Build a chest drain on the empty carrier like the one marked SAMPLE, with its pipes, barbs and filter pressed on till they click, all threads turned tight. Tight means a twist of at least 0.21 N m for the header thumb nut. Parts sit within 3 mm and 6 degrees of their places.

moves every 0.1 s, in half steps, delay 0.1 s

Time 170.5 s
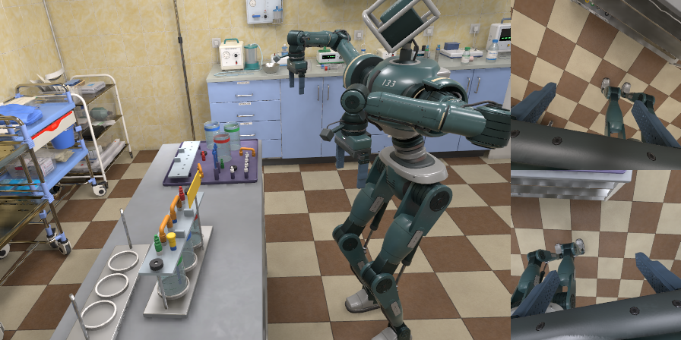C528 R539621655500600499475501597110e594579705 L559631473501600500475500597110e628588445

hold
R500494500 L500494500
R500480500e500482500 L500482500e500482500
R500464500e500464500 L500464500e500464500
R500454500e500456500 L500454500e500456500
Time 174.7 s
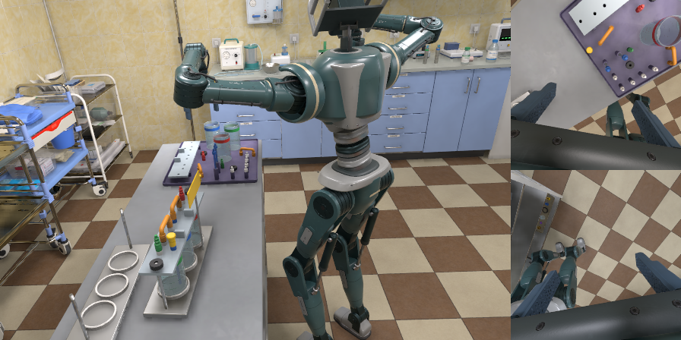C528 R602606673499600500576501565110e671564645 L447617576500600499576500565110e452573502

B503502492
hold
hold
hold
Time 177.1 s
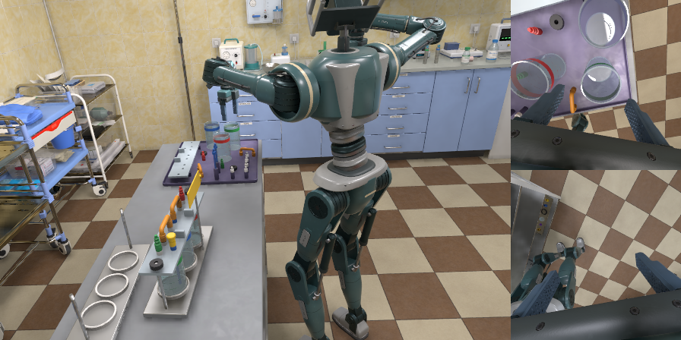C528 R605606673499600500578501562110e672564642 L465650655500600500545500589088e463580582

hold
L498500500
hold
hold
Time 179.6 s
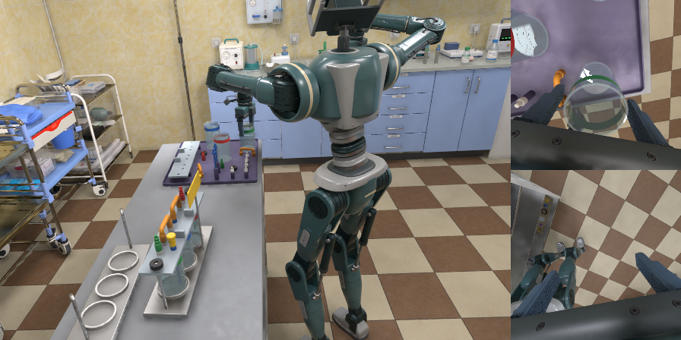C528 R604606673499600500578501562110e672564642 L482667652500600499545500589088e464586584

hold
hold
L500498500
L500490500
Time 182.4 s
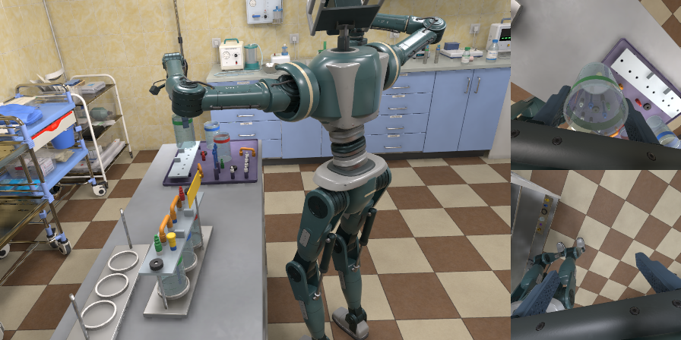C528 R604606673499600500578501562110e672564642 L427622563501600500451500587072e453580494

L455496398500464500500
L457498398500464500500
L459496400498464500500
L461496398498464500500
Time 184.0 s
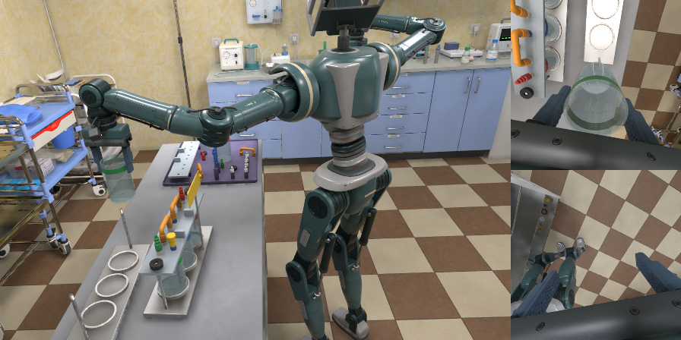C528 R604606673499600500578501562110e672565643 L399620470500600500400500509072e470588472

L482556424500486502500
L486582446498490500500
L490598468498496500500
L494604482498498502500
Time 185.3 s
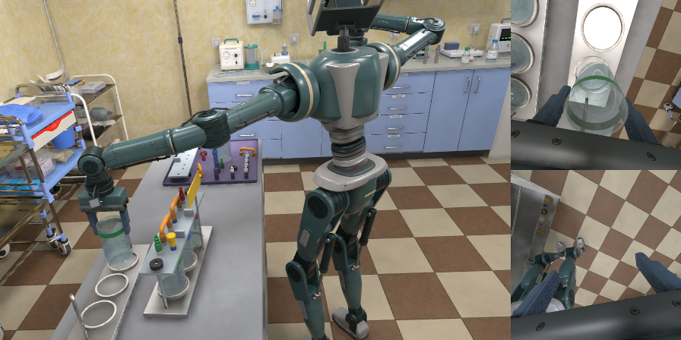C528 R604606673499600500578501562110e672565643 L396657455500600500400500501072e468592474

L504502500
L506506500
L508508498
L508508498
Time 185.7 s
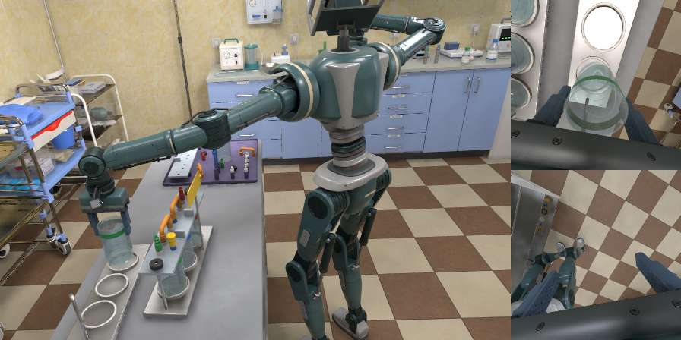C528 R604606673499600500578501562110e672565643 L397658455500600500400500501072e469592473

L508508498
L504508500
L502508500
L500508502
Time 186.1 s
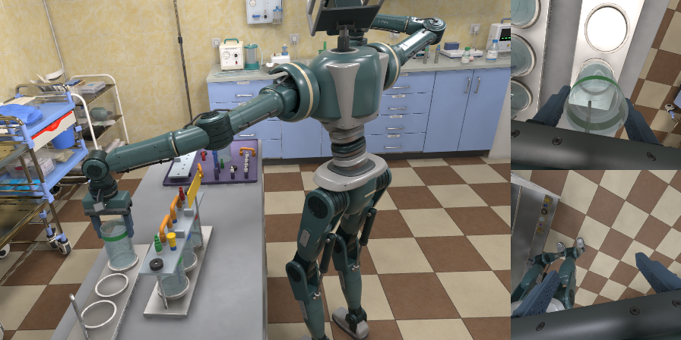C528 R604606673499600500578501562110e672565643 L398660455500600500400500501072e470592472

L500510502
L500510500
L500510500
L498508500
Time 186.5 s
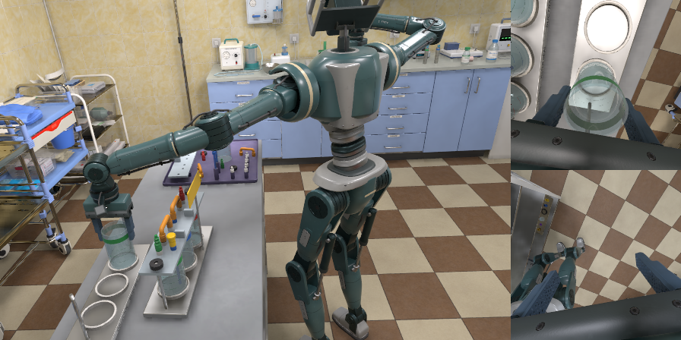C528 R604606673499600500578501562110e672565643 L399662455500600500400500501072e470593472

hold
L500498500
hold
L502500498
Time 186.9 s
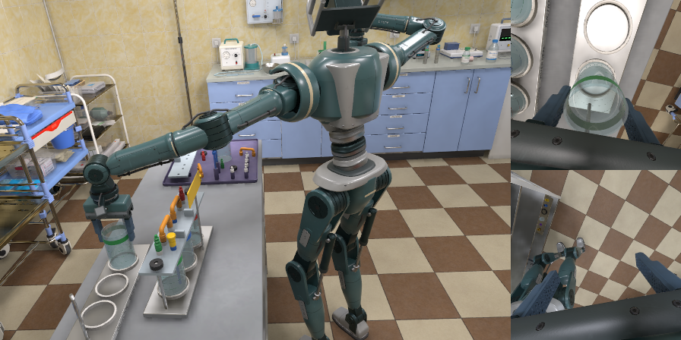C528 R604606673499600500578501562110e672565643 L398662455500600500400500501072e470593473

hold
hold
hold
L500500500500500500516
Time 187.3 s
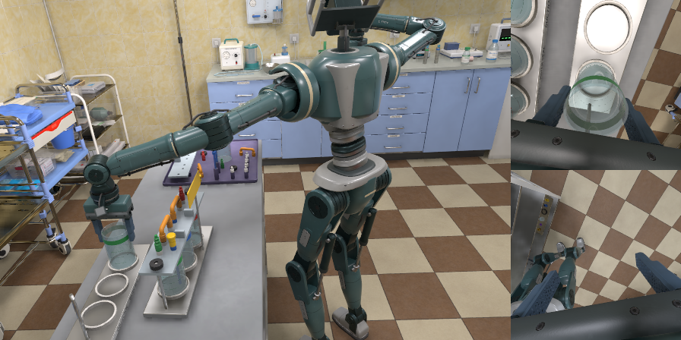C528 R604606673499600500578501562110e672565643 L398663455500600500400500501072e470593472

hold
hold
hold
L500494500
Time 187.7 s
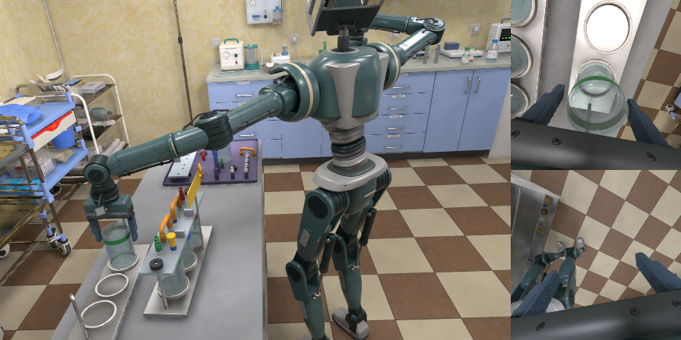C528 R604606673499600500578501562110e672565643 L398663455500600500400500501088e470593472

L500482500
L500460504
L500430508
L502422530
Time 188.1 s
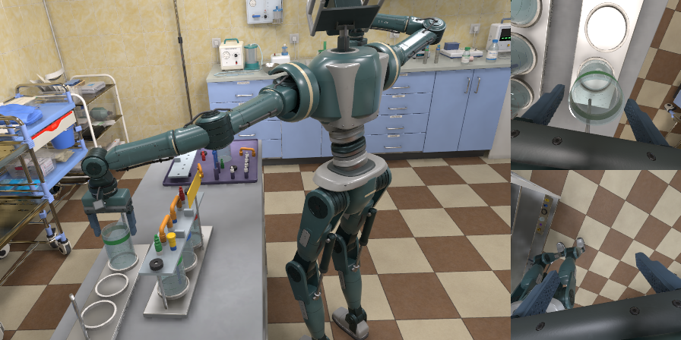C528 R604606673499600500578501562110e672565643 L398653456500600500400500501088e472591471

L502436566
L503456594
L505472604e504502498
L507482608e494508504
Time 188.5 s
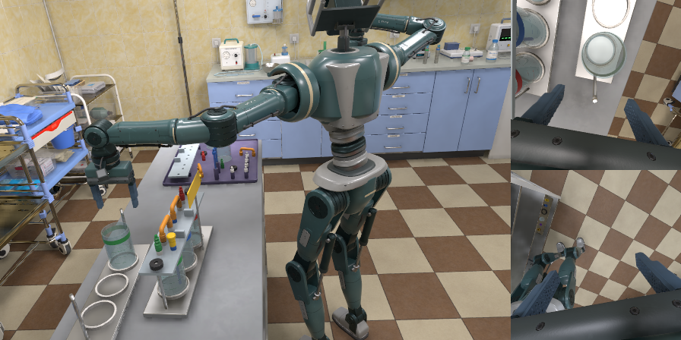C528 R604606673499600500578501562110e672565643 L399643471499600499400499501088e474589469

L509488610502500498500
L513492608
L515494608
L517494608
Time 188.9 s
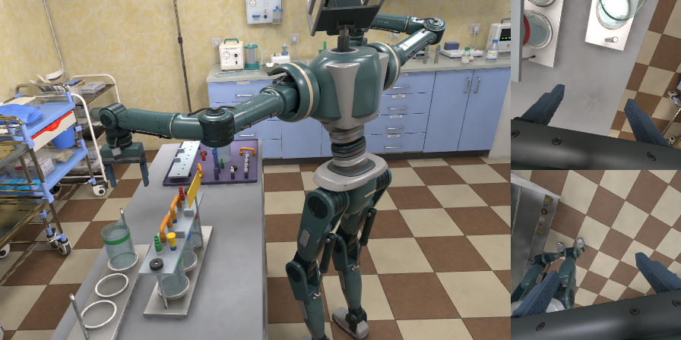C528 R604606673499600500578501562110e672565643 L401641495500600499400500501088e472590470

L519496608
L521498608
L525500606
L527502604
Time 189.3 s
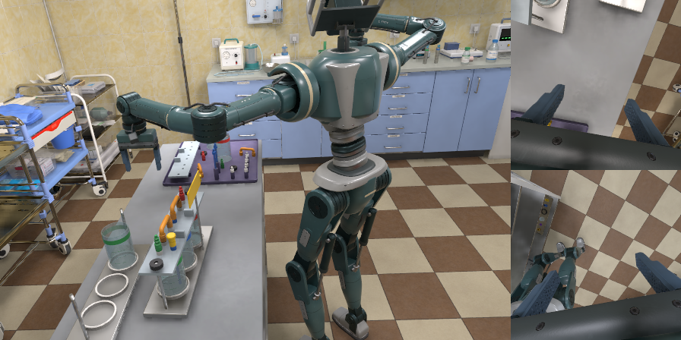C528 R604606673499600500578501562110e672565643 L405640519500600500400500501088e467588475

L529502604
L531502604
L533502604
L535502602500500500500
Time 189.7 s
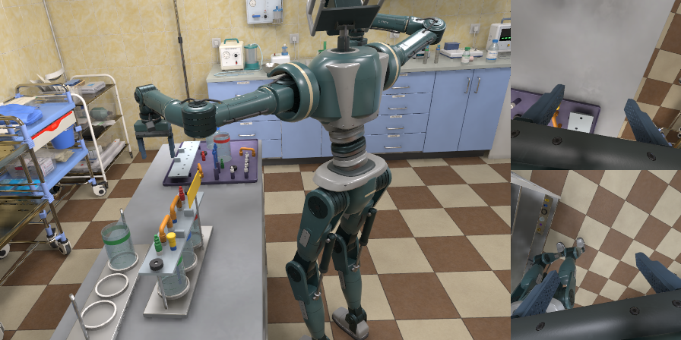C528 R604606673499600500578501562110e672565643 L413641545500600500400500501088e458588485

L537504602
L539506600
Re500500500 L543506600e466492564
L545504600
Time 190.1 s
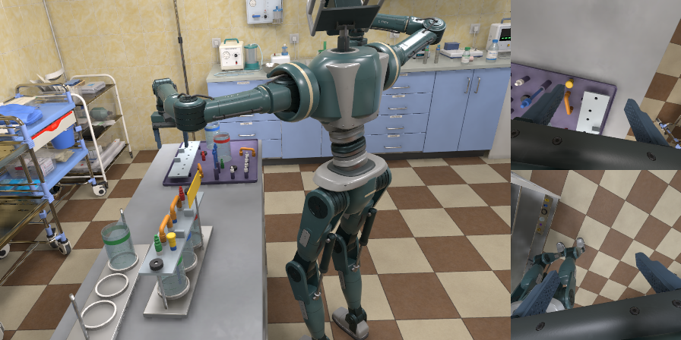C528 R604606673499600500578501562110e672565643 L420642564500600500400500501088e452588495

L545504598500500500500
L549508596
L549508596
L551508596
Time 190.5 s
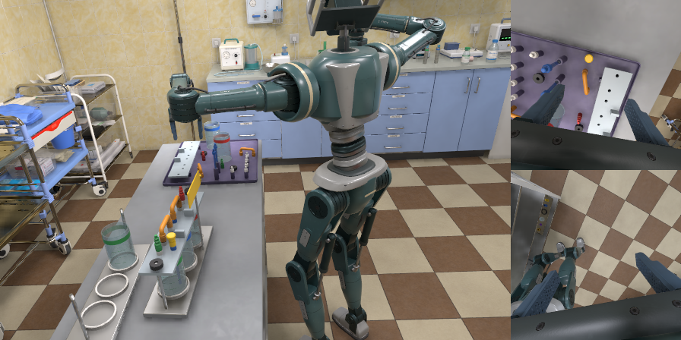C528 R604606673499600500578501562110e672565643 L430643586500600499400500501088e446586511

L555510594e489498588
L555512592e495494586
L557514592
L557518590
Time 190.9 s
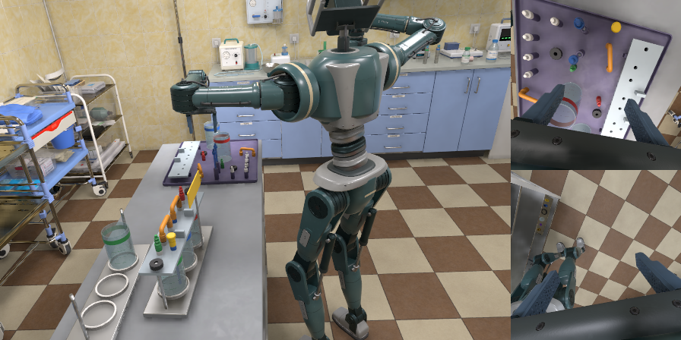C528 R604606673499600500578501562110e672565643 L442646606500600499400500501088e443586530

L557524588
L550530574
L536534550
L520528526
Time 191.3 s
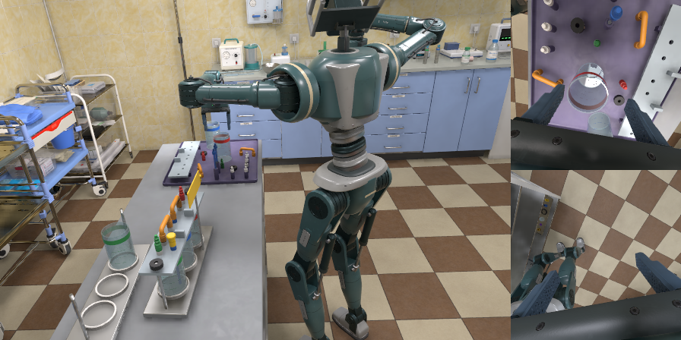C528 R604606673499600500578501562110e672565643 L454652624500600499400500501088e445588549

L506512510
hold
hold
L500526502
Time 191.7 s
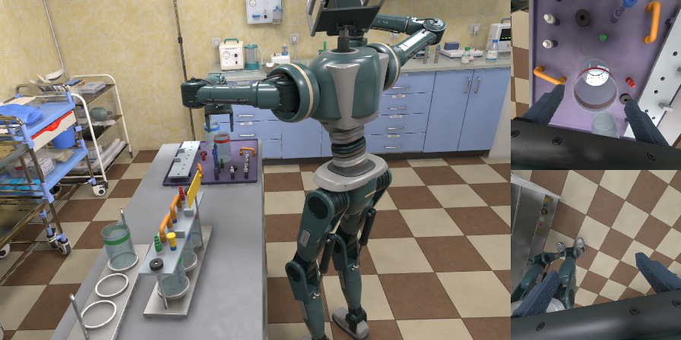C528 R604606673499600500578501562110e672565643 L455654626500600500400500501088e446590553

L500552504498500500500
L500560502
L500550502
L500530500
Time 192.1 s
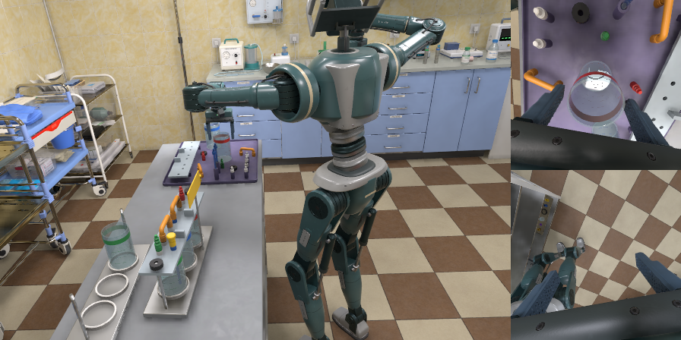C528 R604606673499600500578501562110e672565643 L455664627500600499400500501088e447594554

hold
hold
hold
L498500500500500500480
hold
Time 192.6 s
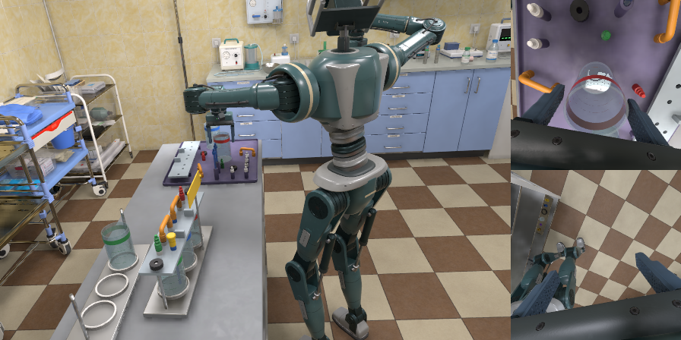C528 R604606673499600500578501562110e672565643 L455667627500600499400500501088e447596555

hold
hold
hold
hold
L500494500
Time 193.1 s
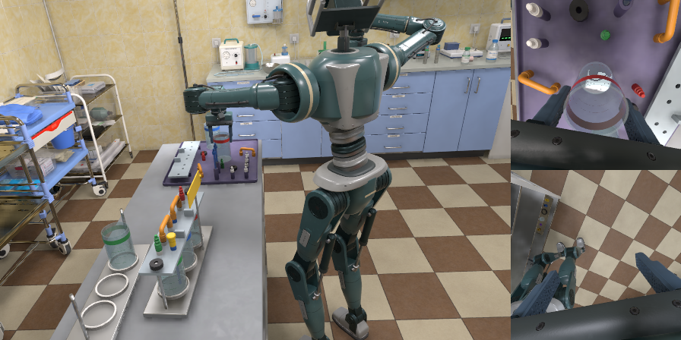C528 R604606673499600500578501562110e672565643 L455667627500600499400500501071e447596555

L502486500
L500462498
L496432494
L492408484
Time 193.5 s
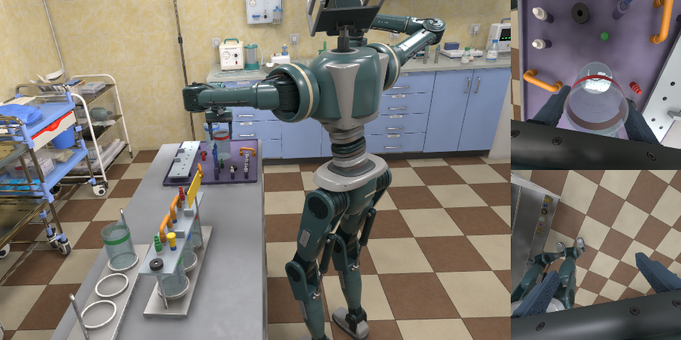C528 R604606673499600500578501562110e672565643 L455661626500600499400500501071e447594554

L488402474e492452470
L480406460e490456454
L474414448e490466442
L470424436e492470434
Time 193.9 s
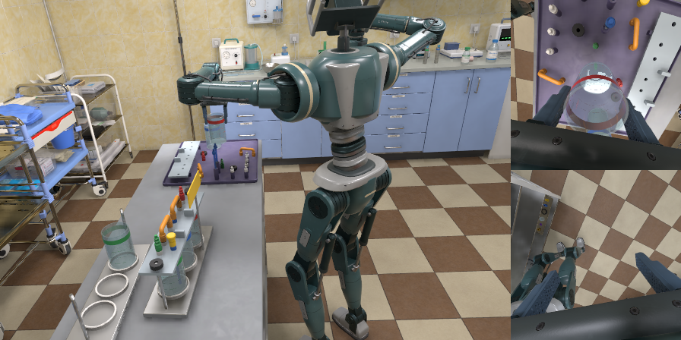C528 R604606673499600500578501562110e672565643 L452640619500600499400500501071e445585547

L464432426
L461444418
L459452414
L459460412500500500500
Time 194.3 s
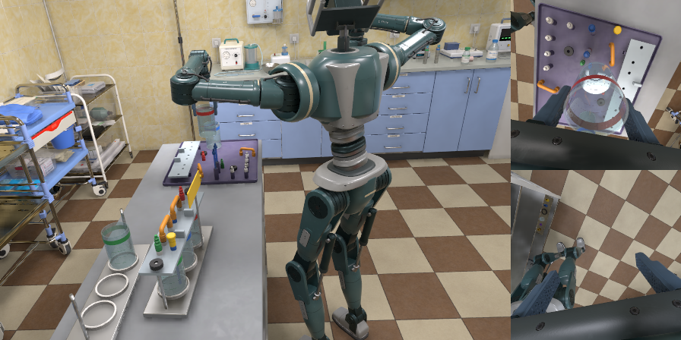C528 R604606673499600500578501562110e672565643 L443626603500600499400500501071e443580531

L457468408
L457474406
L459478406
L459482406500500500500
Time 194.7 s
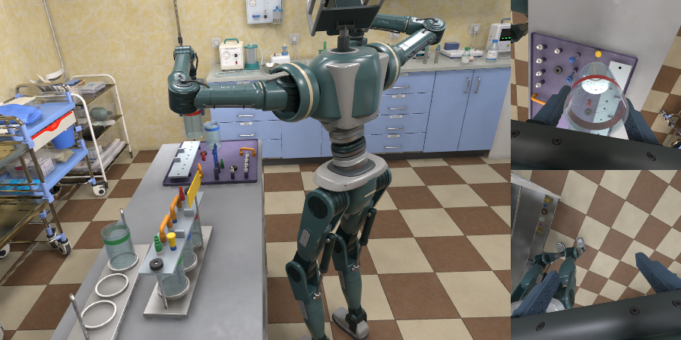C528 R604606673499600500578501562110e672565643 L434620582500600499400500501071e446580513

L459486402
L461490400
L461494400500500500500
L463496402
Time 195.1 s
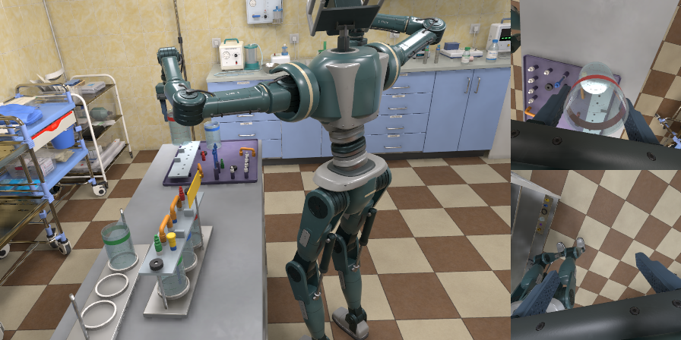C528 R604606673499600500578501562110e672565643 L424617558500600500400500501071e453584493

L465498402
L465498400
L465498400
L467500398
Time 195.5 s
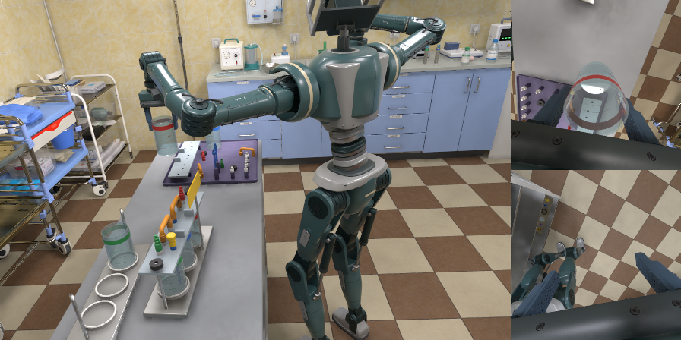C528 R604606673499600500578501562110e672565643 L418616539500600500400500501071e459587484

Re500500500 L467500398e530518466
L469500398
L471500398
L471502398500500500500
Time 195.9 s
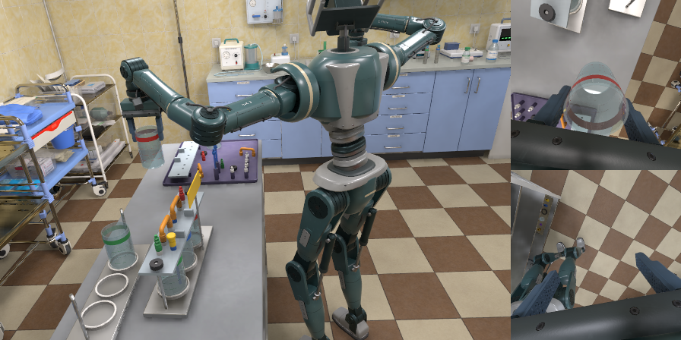C528 R604606673499600500578501562110e672565643 L410616513500600500400500501071e467590475

L473502398e524490476
L475504398e524478476
Re500498498 L475504398e522472482
Re500500498 L475504398e518468486
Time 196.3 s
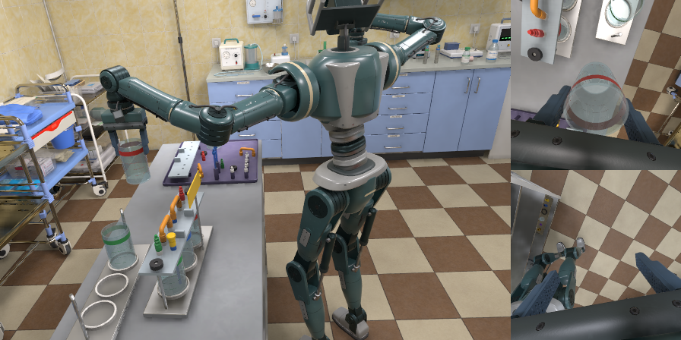C528 R604606673499600500578501562110e672564643 L405617493501600500400501501071e471588471

L477504396e512472494
L477506396500500502500e504482500
L479512398
L483516412
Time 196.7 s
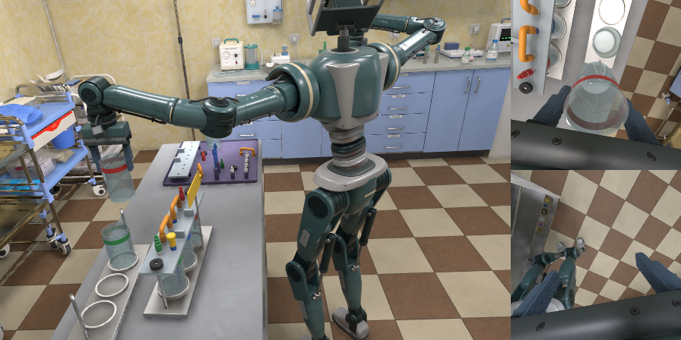C528 R604606673499600500578501562110e672564643 L401618470500600500400500501071e473583470

L488520436
L492518464
L496510486
L500502498
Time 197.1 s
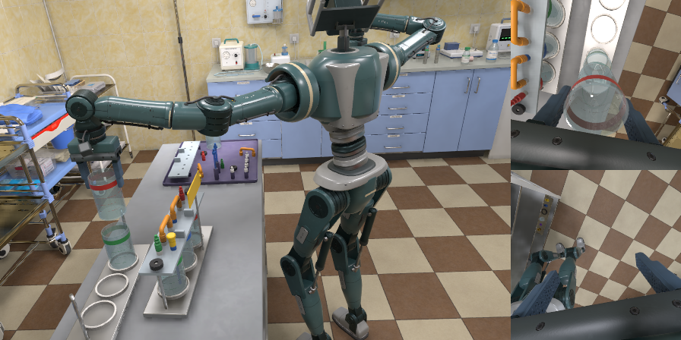C528 R604606673499600500578501562110e672564643 L398622458500600500400500501071e470582472

hold
hold
B498502500
B492507500
B484513501
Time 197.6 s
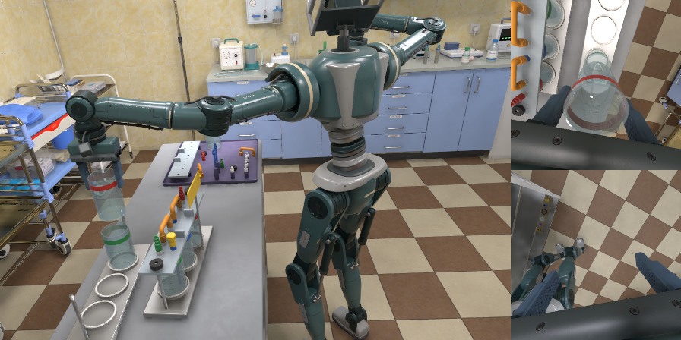C528 R604606672499600500578501562110e672564642 L398622458500600500400500501071e470582472

B476520501
B469526501
B464530501
B461532501
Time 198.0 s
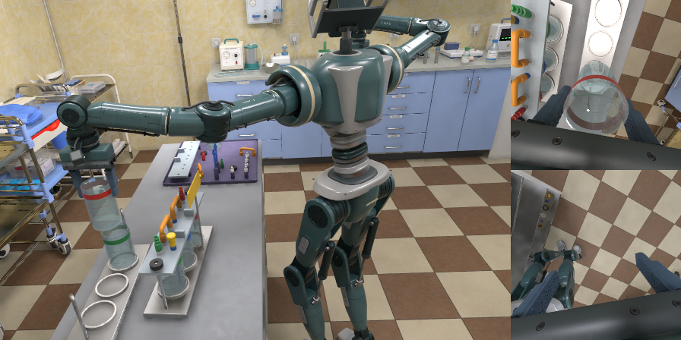C528 R604606660499600499578501563110e672564630 L398622445500600500400500501071e470582459

B460533501
B462532501
B465530501
B470525501
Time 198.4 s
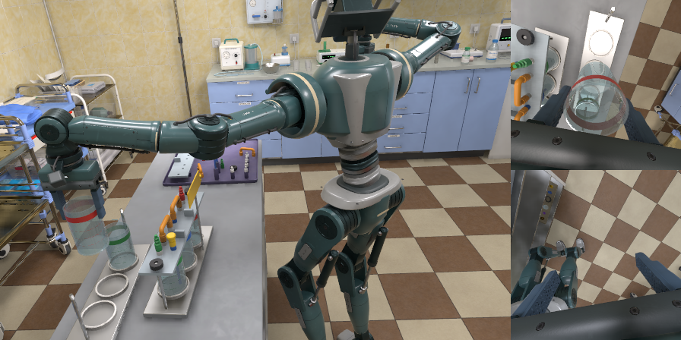C528 R603606637499600500578501563110e671564608 L398622421500600500400500501071e470582436

B476520501
B484513500
B493506500
hold
